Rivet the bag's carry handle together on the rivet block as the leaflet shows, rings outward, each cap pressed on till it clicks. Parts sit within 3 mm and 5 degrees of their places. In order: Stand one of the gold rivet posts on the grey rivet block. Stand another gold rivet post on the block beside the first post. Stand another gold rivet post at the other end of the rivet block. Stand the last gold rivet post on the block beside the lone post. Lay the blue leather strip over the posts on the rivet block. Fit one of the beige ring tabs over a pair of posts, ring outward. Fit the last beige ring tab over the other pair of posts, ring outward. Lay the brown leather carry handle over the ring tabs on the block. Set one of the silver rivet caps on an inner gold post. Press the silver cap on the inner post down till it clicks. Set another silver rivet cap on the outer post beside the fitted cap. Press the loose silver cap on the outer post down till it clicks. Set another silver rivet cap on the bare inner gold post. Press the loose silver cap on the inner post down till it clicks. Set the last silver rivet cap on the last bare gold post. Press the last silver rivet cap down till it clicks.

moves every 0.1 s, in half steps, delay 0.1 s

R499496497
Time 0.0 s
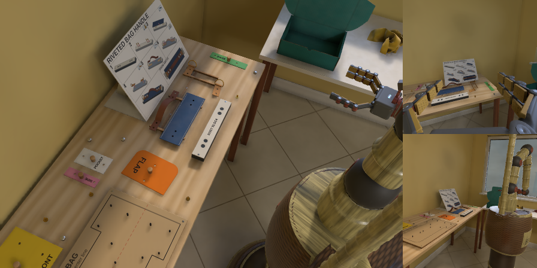C555 R624709450419507559559504581132e655606387

B504501500
B513502500
B524505500
B533507500
R491500503 B537507500
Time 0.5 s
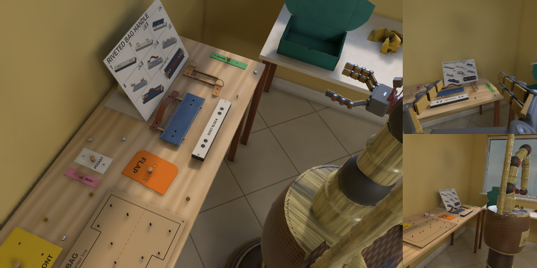C555 R619709454419507559559504580132e650606390

B535506500
B527505500
B515503500
hold
hold
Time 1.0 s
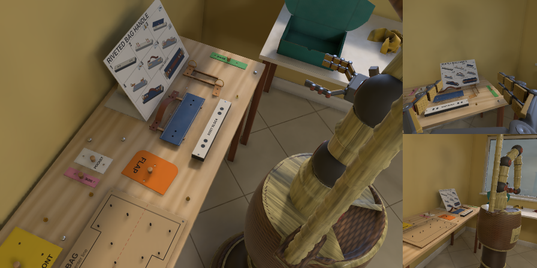C555 R606709463419507559559504581132e638606399

hold
hold
R491500499500500500460
R485508487499496497460
R472518474497492493460
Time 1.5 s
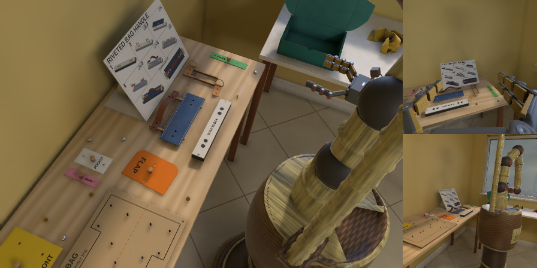C555 R606710462419507559559504581132e638606399

R451530459494488491500
R433542446494484488500
R423550440493482485460
R421552438491480484460
R421552438491476484460
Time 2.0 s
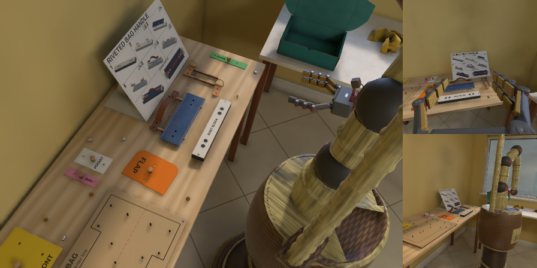C555 R593719451414516549550503587112e635607400

R419552437494472484460
R424550438497468483460
R427548440496466485460
R430546442496464485460
R430546442497464483460
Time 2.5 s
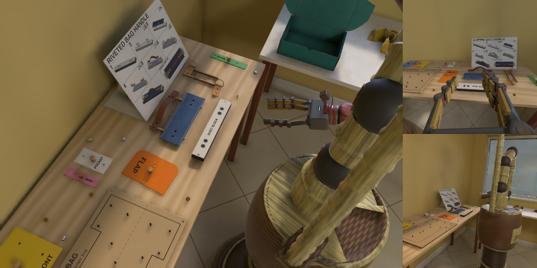C555 R571734434408532522524502597062e628609406

R427546440499466484467
R424548438500466483500
R422552437500468483500
R421552438502472482500
R421552438504474483500
